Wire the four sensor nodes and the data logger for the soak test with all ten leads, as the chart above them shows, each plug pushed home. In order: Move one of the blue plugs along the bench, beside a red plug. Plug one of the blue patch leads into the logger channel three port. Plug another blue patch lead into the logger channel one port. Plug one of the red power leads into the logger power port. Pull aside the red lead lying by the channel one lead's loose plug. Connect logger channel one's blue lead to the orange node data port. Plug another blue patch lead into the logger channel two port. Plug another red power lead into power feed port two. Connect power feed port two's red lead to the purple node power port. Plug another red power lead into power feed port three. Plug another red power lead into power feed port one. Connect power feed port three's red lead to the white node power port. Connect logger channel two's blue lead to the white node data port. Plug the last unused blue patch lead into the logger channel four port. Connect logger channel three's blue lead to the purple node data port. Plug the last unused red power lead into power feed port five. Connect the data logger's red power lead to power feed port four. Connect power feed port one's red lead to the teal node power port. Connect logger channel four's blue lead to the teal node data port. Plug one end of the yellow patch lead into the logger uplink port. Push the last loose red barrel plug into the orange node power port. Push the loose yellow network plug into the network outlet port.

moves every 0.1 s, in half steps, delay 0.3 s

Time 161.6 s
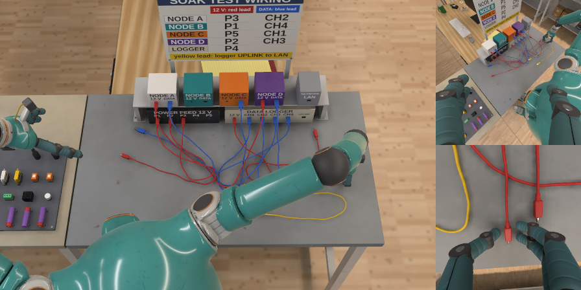C560 R599886442505600504500496600024t500479645i512520647m488520647e565778393 L405752401544578545572501430126t500575645i512426647m488426647e332761354

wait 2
Rt500503501i500495500m500494500
hold
Rt500504501i500495500m500494500
Rt500504500i500495500m500494500
Rt500505500i500495500m500494500
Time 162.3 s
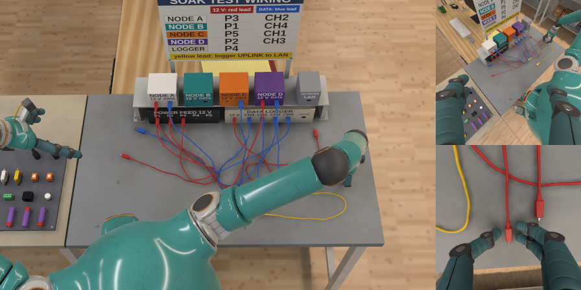C560 R599886442505600503500497600021t500480645i512518647m488518647e565778393 L405752401544578545572501430126t500575645i512426647m488426647e332761354

R500508504t500505500i500495500m500494500
Rt500505500i500495500m500494500
Rt500505500i500495500m500494500
Rt500501500i500497500m500499499
Rt500506497i500496498m500495497
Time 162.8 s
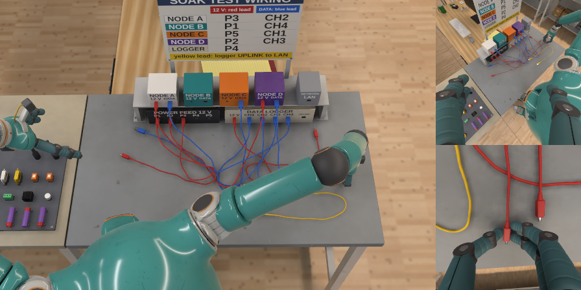C560 R599886441505600503500497600010t500483646i512511647m488510647e565778393 L405752401544578545572501430126t500575645i512426647m488426647e332761354

Rt500512495i500493496m500491495
Rt500516493i500490495m500489495
Rt500515494
hold
hold
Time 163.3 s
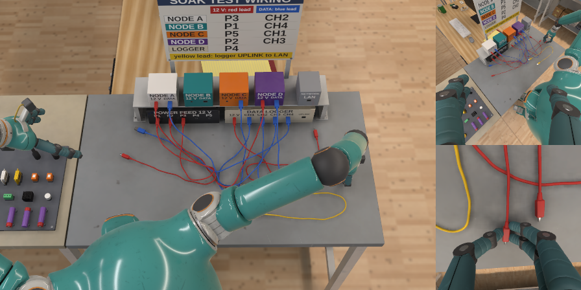C560 R599886441505600503500497600007t500484645i512509646m488507646e565778393 L405752401544578545572501430126t500575645i512426647m488426647e332761354

R498484504500496500500t500521491i500486494m500484493
R497458502500492500500t500525487i500482491m500481490
R494428499502478499500t500522489i500483492m500482491
R486408497500464500500t500517492i500487494m500485493
R471402499500458500500
